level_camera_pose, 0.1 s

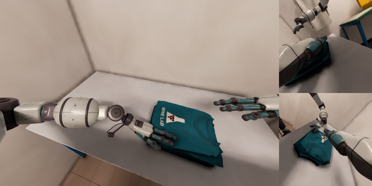R 458 362 219, -18 98 6, -94 -19 30, 35, tips 74 128 91, 38 177 120, 6 189 125. L 68 547 199, 43 89 -14, -85 45 27, 35, tips 73 -128 92, 37 -177 120, 6 -190 126. Base. Head 9 43. Camera 558, 0 68 73, 100 0 0
R614590305482598506406481530035t500500500i500500500m500500500 L517637300543589486415545527035t500500500i500500500m500500500 B500500500 E500500

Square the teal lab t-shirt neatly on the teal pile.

R614590305482598506406481530034t499500500m500499501 L517639300543589486415545527035
